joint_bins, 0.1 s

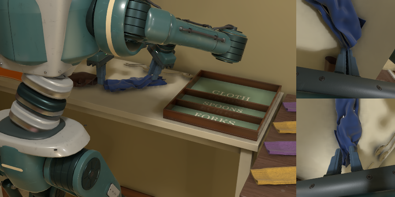R joints 62 43 -79 98 76 -63 -91, 479 -123 51, 12 35 -93, 58 74 35, 18. L joints 70 23 -95 99 71 -81 -15, 400 45 28, -1 0 -100, -100 6 1, 2. Torso joints 376. Base. Camera -886 -650 719, 82 33 -46, 38 -93 1

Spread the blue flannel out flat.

129 126 127 124 132 125 114 34 128 128 128 128 128 128 128 0 128 128 128 128
